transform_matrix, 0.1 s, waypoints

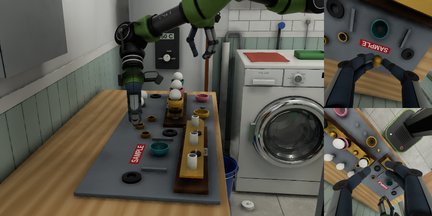R 382 -161 278, 0 0 -100, -79 62 0, 31, tips 0 -25 145, 12 23 147, -12 24 146. L 566 108 132, 0 0 -100, -21 98 0, 15, tips 0 17 145, 12 -16 146, -12 -16 146. Base. Camera 373 971 470, 12 -94 -33, -99 -13 -1
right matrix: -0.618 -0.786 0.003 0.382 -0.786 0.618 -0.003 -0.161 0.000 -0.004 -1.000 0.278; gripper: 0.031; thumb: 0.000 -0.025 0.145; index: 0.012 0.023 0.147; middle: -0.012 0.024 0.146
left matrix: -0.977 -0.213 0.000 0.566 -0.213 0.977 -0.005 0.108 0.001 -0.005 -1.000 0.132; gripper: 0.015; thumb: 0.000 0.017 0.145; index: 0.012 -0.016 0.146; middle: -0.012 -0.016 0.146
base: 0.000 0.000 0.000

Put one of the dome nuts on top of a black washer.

right matrix: -0.618 -0.786 0.003 0.382 -0.786 0.618 -0.003 -0.162 0.001 -0.004 -1.000 0.264; gripper: 0.036; thumb: 0.000 -0.027 0.145; index: 0.012 0.026 0.147; middle: -0.012 0.026 0.146
left matrix: -0.958 -0.287 0.000 0.563 -0.287 0.958 -0.004 0.109 0.002 -0.004 -1.000 0.132; gripper: 0.002; thumb: 0.000 0.007 0.141; index: 0.012 -0.007 0.143; middle: -0.012 -0.009 0.144
